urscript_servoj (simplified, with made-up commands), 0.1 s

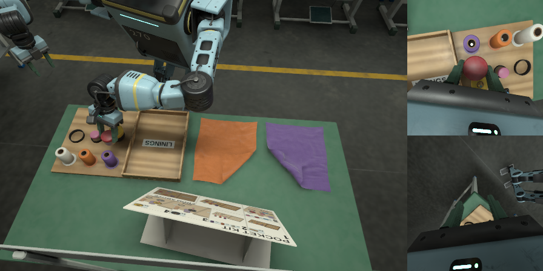R joints 120 72 -90 122 95 -94 -25, 407 -342 182, 0 1 -100, -97 26 0, 56. L joints 112 22 -94 100 68 -82 -102, 543 57 123, 35 0 -94, -3 -100 -1, 49. Torso joints 434. Base. Camera 834 583 920, -48 -22 -85, -42 91 0
right: servoj([2.1010, 1.2537, -1.5727, 2.1219, 1.6635, -1.6404, -0.4360])
right: rq_move(126)
left: servoj([1.9609, 0.3874, -1.6349, 1.7381, 1.1914, -1.4294, -1.7788])
left: rq_move(142)
set_torso([0.434])
set_base([0.000, 0.000, 0.0000])

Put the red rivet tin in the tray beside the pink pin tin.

right: servoj([2.1017, 1.2542, -1.5720, 2.1228, 1.6644, -1.6404, -0.4356])
left: servoj([1.9678, 0.2505, -1.6396, 1.6132, 1.2163, -1.3838, -1.8988])
left: rq_move(151)
set_base([0.000, 0.000, -0.0001])
